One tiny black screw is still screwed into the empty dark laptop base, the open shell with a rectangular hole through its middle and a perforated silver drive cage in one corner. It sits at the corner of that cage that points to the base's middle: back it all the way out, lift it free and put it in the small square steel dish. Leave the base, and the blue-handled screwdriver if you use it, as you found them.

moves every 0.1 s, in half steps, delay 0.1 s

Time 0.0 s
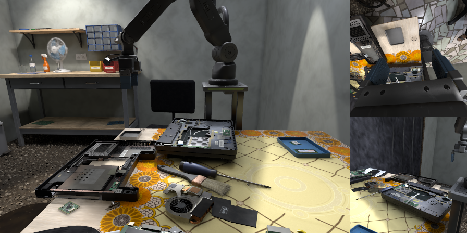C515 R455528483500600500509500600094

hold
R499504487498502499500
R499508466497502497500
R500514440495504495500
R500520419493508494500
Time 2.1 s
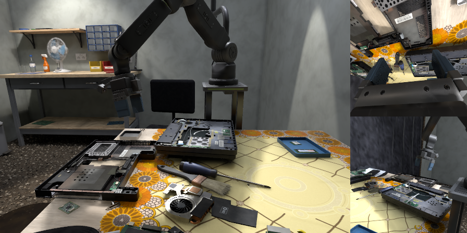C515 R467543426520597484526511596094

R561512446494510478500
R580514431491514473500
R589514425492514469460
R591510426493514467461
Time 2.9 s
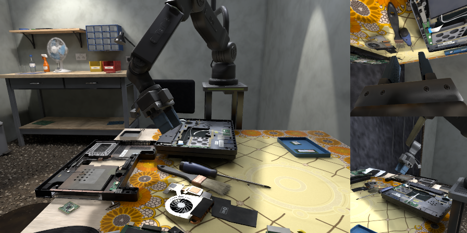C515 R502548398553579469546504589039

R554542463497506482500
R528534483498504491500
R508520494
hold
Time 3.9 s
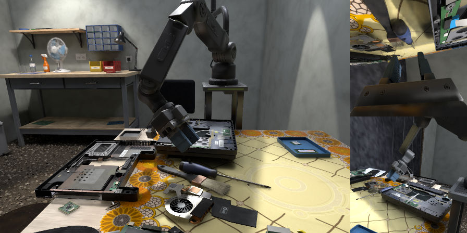C515 R512558391562571467548500588039

R508534488502488492500
R507540491502490492500
R505540495504494493500
R502534499
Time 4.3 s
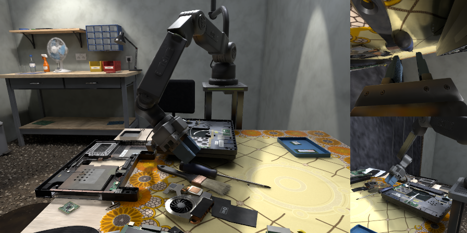C515 R514565389568568472541496591033

R502524501502500499500
R503512505504502499500
R504504509505500497500
R505502512505500497500
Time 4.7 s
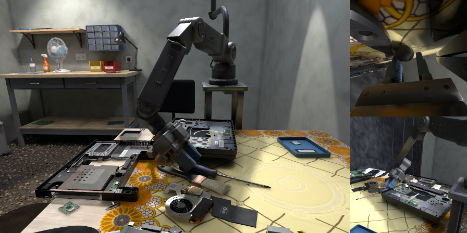C515 R514570389569567474541492591033

R505502512507500498500
R502504507509502496500
R501508502512502493500
R500510500514500494500
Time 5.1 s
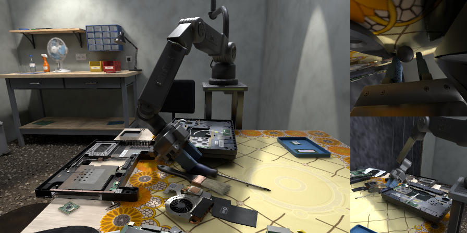C515 R515570391571567478541486590033

R500506500512500495500
R500504500507500496500
hold
hold
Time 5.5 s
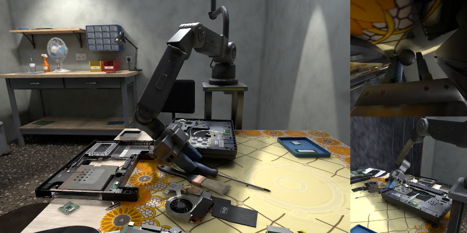C515 R515572391573566483541477589033

hold
R500500500500500500467
hold
hold
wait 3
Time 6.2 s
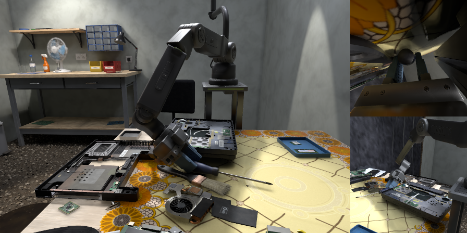C515 R515572391573566483541478589030

hold
hold
R500500500500500500510
R500500500500500500504
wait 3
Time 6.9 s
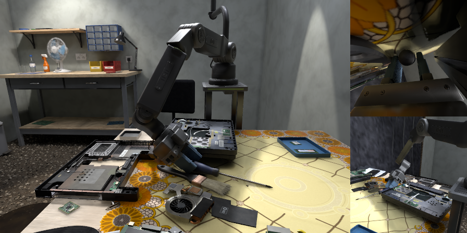C515 R515572391573566483541478589033

hold
R502500501
R504500499501502498500
R507498498499502496500
R505498497500502494500
R503500497
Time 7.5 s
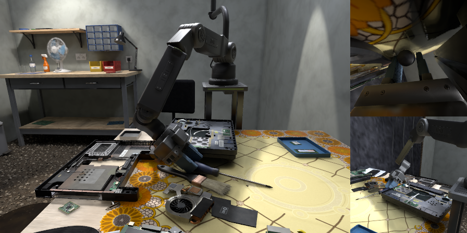C515 R516571391574565482541477588033

hold
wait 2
R500500500500500500467
hold
hold
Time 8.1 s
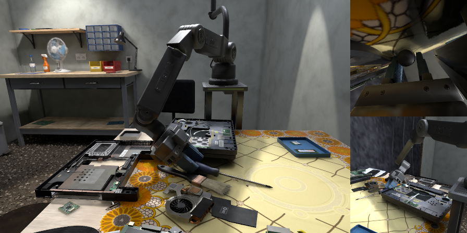C515 R516571391575563482541476588033

hold
hold
hold
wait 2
R499476502
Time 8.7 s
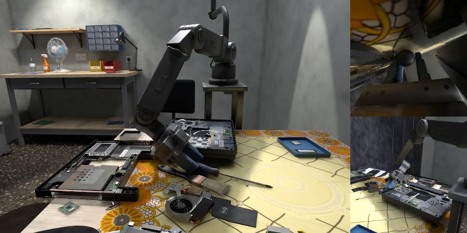C515 R516571391575563482541476588030

R495450503501498504500
R478422506501496513500
R463404513502496521500
R447400520502494530500
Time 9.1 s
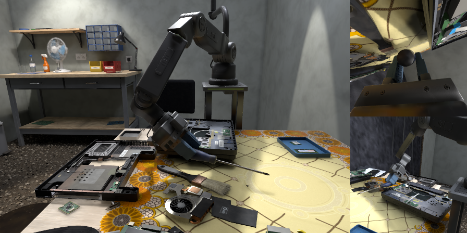C515 R513559392571568483541479589030

R440406523504490538500
R435418523505488543500
R435428525505488543500
R435436525505488543500
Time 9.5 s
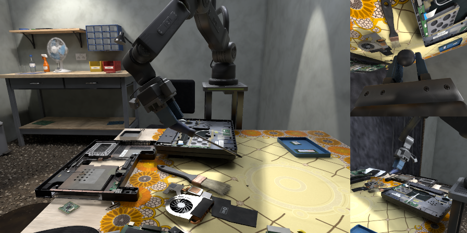C515 R500540397550586489540488591030

R436440528505488543500
R436444528505488543500
R436446528506490545500
R438452528506490545500
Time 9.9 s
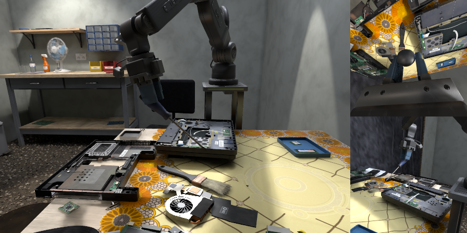C515 R486527403521598495534498594030

R440456529507488543500
R442460529507488543500
R442464528507488543500
R447470527507488543500
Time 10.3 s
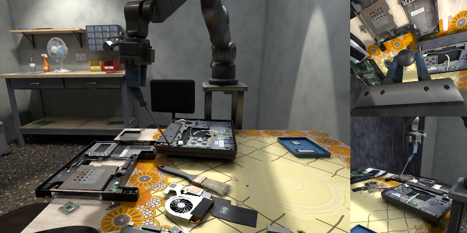C515 R473517409488599499526504597030

R450476523507488543500
R457486519507488543500
R463498515509486544500
R472514505507482543500
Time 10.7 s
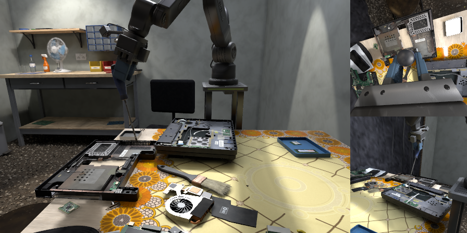C515 R462513413457590501515506599030

R483528495507480541500
R494536486506478539500
R503540476504476538500
R507542475504476537500
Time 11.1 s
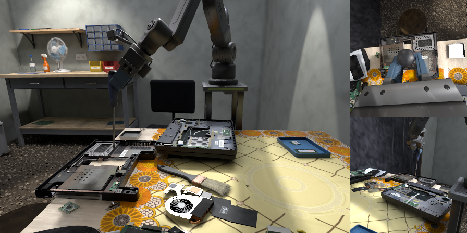C515 R459519412432573496498504600030

R506546477503480534500
R504540485501484527500
R500532492500490515500
R499520498498496506500
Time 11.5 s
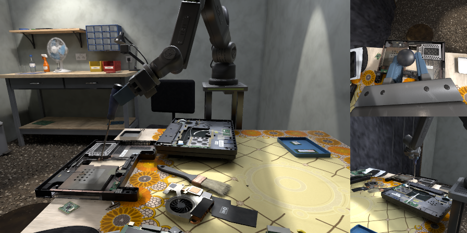C515 R460528408419557487484500599030

hold
hold
hold
hold
R498502499501500496507
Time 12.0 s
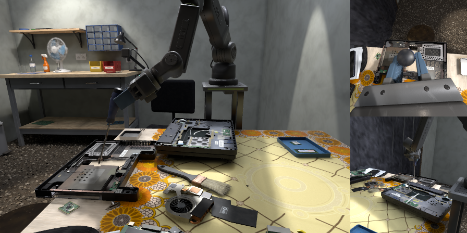C515 R460530408418556486484500599030

R500504500503500488500
R499504502504500478500
R501502502505502468500
R503504503506502462500
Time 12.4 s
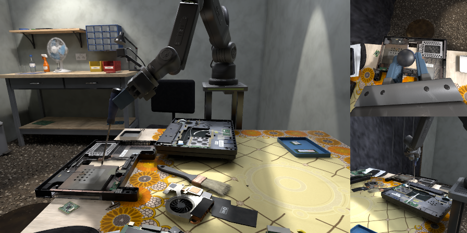C515 R460530408423562487484500599030

R504502501506500462500
R503502503506500462507
R503502503506500462500
R504502501506500464500
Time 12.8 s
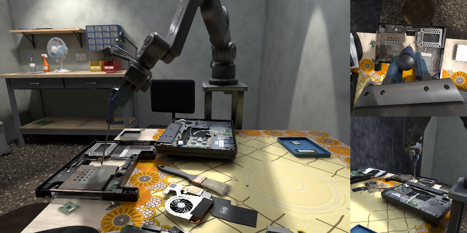C515 R460530408445583491485500599031

R504502501508500465500
R504502501507500469500
R504504501505498476500
R501504502502500486500
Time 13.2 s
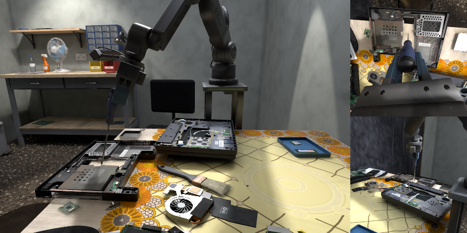C515 R461529408466594494484500599031

hold
hold
R499504502502500499500
hold
hold
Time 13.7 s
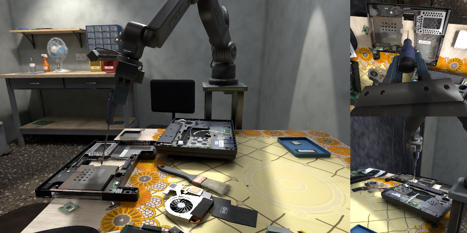C515 R461529408469595494484501599031

R498490499497520497490
R494474498491542493500
R488462497486558490500
R484462498485566487500
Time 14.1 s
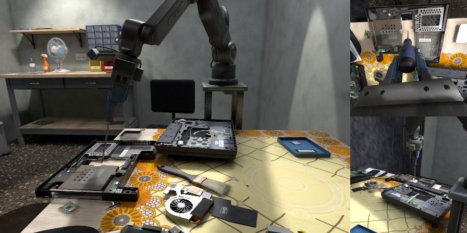C515 R461527407471596496499504600031

R481470501487574486500
R478478504487582486500
R475486508488588484500
R475492510490590485500
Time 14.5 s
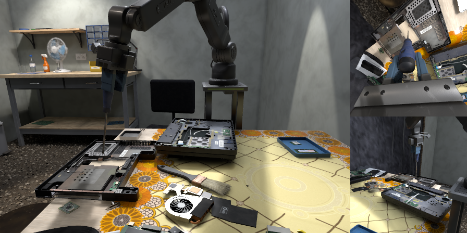C515 R457520408480598500552511585030

R474496511492592485500
R475498514494592486500
R477502516496588486500
R479506515499584489500
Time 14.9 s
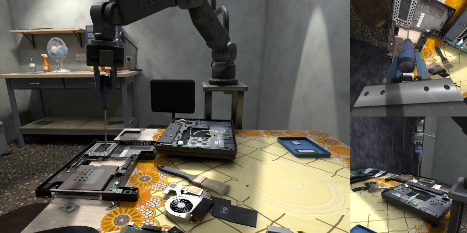C515 R451519410493600502595506531030

R484510512500580492500
R489510511499574496500
R492510508501564498500
R495508505500552500500
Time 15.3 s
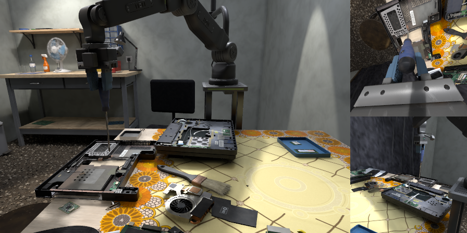C515 R448521413502600503596499472030

R498506501500530500500
hold
hold
hold
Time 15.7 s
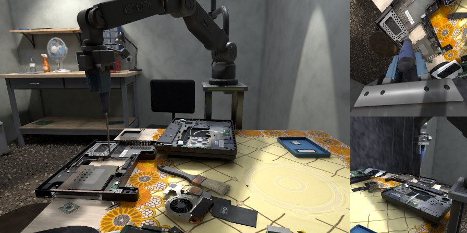C515 R447522413503600503586499450030

R500508500
R502514501500492500500
R506512502500450500500
R509506498500406500500
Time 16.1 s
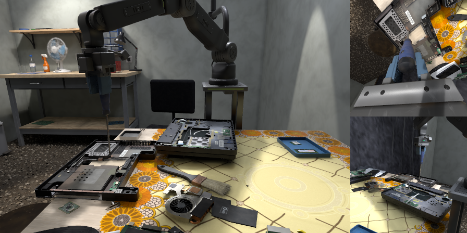C515 R447524413502600503590499456030

R511506499502384501500
R512506501502380501500
R511506505500378500500
R509506507500378500500
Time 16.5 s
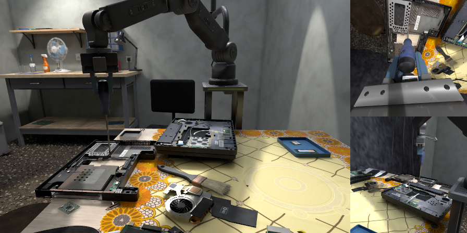C515 R449524413500600503596499526030

R508506508499378502500
R507506510499378502500
R503506511500380500500
R501506511500380500500
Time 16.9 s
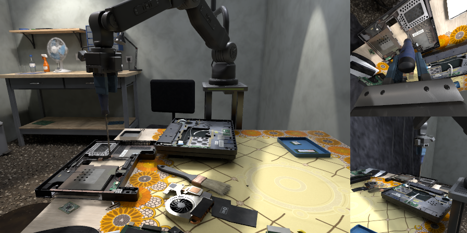C515 R451524415497600501529500596030

R499506512500378500500
R497506510499378502500
R495506509499378502500
R492506508500378500500
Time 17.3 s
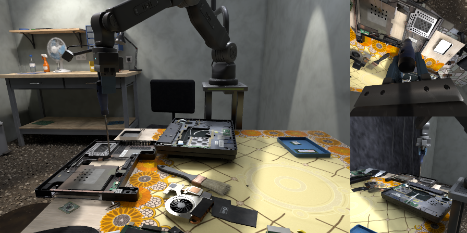C515 R451524418497600498444500583030

R490506507500380500500
R490506506500380500500
R489506501500378500500
R490506499500378500500
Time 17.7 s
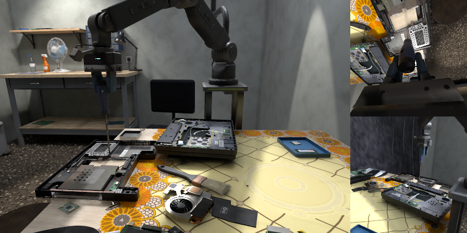C515 R448524419500600496400500508030

R490506497500378500500
R491506495500378500500
R492506492500380500500
R494506490500380500500
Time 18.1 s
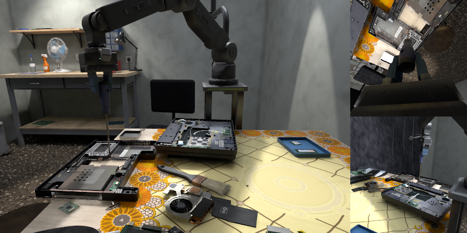C515 R446524418503600497431500427030

R496506491500378500500
R499506489500378500500
R501506488500378500500
R503506490500386500500
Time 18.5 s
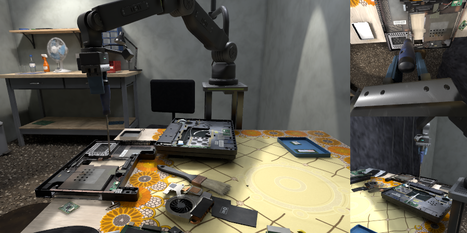C515 R445524415504600500514500401030

R502506494500428500500
hold
R500506500500494500500
hold
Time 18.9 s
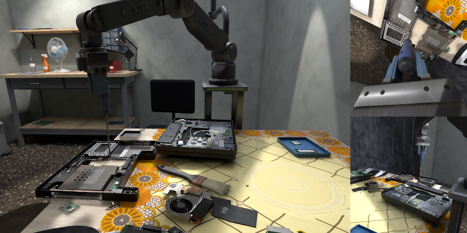C515 R446524414504600501553499415030

hold
hold
R502500501
R502494501500508500500
R499492504500550500500
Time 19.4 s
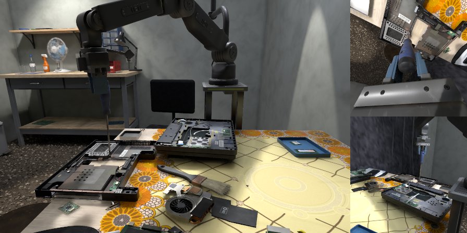C515 R446523415504600501553499415030

R496494507500594500500
R499498512502614501500
R501500511502618501500
R503500511500620500500
